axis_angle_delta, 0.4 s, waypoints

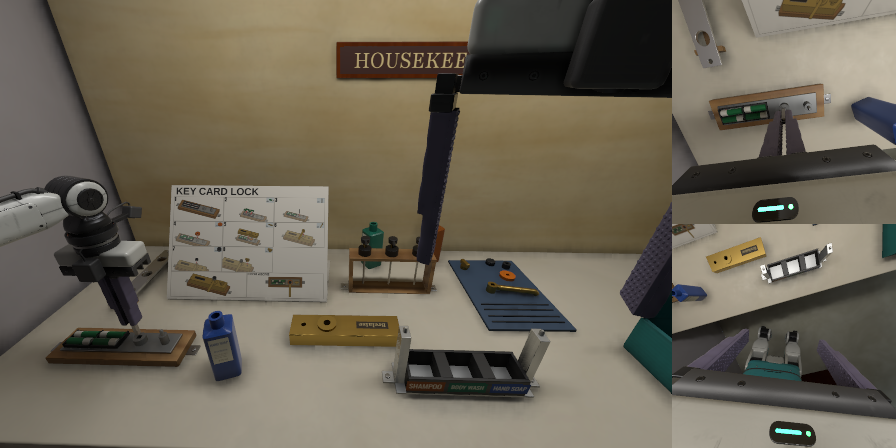R 374 -11 393, 0 0 -100, 0 -100 0, 128. L 359 594 93, 0 0 -100, 40 -91 0, 7. Base. Camera 153 39 519, 80 38 -45, 43 -90 0

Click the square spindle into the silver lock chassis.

right position: 0.0 0.1 -0.1
left position: 0.1 -0.2 -0.2; rotation: -0.16 0.06 0.99 0.1; gripper: 0.0
base: 0.0 0.0 0.0
